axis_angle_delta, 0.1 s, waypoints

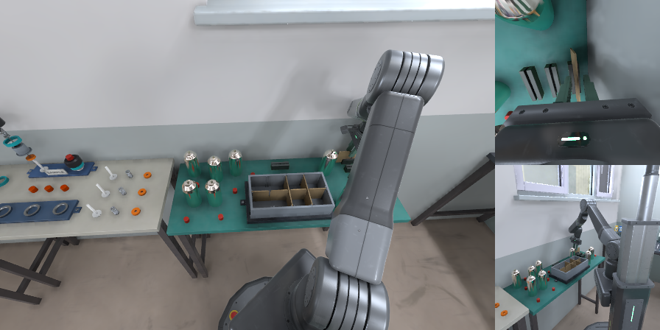R 665 264 72, 10 13 -99, 60 78 17, 22. Base. Camera -117 61 745, 43 50 -75, 76 -65 0

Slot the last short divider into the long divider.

position: 0.1 0.0 0.1; rotation: 0.76 -0.65 -0.01 0.6; gripper: 0.0
base: 0.0 0.0 0.0
